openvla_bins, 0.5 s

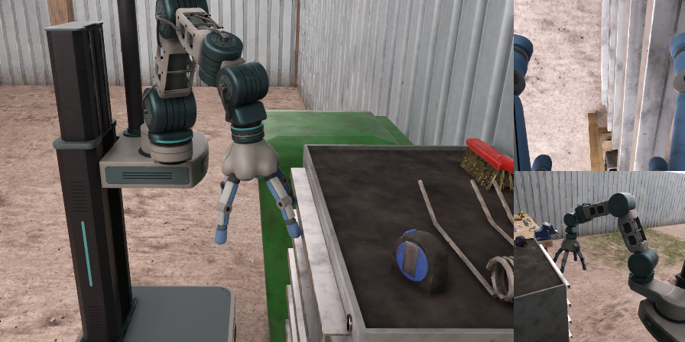R -1 89 954, 9 93 36, 71 19 -68, 160, tips 0 -94 157, 97 0 156, 0 97 156, -94 0 157. Camera 1339, 1 -93 -36

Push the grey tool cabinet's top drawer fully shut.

130 128 127 128 128 128 255 128 128 128 125 128 129 128 126 129 128 128 128
